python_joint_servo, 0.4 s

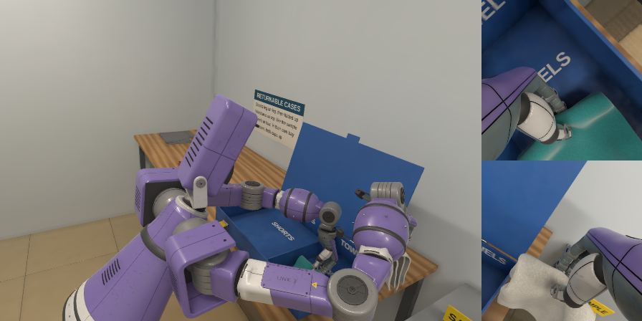R joints 130 55 -70 88 72 -82 31, 627 -294 256, 5 1 -100, 100 0 5, 8, tips 17 37 123, 24 60 125, 6 59 124, -10 43 56. L joints 117 -6 -84 50 87 -89 49, 525 -122 40, -66 0 -76, -75 15 65, 8, tips 13 -35 125, 21 -57 125, 4 -58 125, -13 -52 121. Torso joints 319. Base. Camera -162 -718 789, 47 80 -37, 87 -48 6
right.servo_j([2.274, 0.958, -1.215, 1.531, 1.261, -1.430, 0.537])
right.gripper.move(0.008)
right.move_thumb(0.017, 0.037, 0.123)
right.move_index(0.024, 0.060, 0.125)
right.move_middle(0.006, 0.059, 0.124)
right.move_ring(-0.010, 0.043, 0.056)
left.servo_j([2.047, -0.109, -1.469, 0.870, 1.526, -1.555, 0.859])
left.gripper.move(0.008)
left.move_thumb(0.013, -0.035, 0.125)
left.move_index(0.021, -0.057, 0.125)
left.move_middle(0.004, -0.058, 0.125)
left.move_ring(-0.013, -0.052, 0.121)
torso.move(0.319)
base.move(0.000, 0.000, 0.000)

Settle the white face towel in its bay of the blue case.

right.servo_j([2.274, 0.958, -1.214, 1.530, 1.261, -1.431, 0.536])
right.gripper.move(0.000)
right.move_thumb(0.017, 0.049, 0.119)
right.move_index(0.023, 0.053, 0.122)
right.move_middle(0.006, 0.054, 0.122)
left.servo_j([2.041, -0.092, -1.470, 0.920, 1.522, -1.554, 0.892])
left.gripper.move(0.000)
left.move_thumb(0.015, -0.046, 0.122)
left.move_index(0.021, -0.052, 0.124)
left.move_middle(0.004, -0.055, 0.124)
left.move_ring(-0.013, -0.051, 0.121)
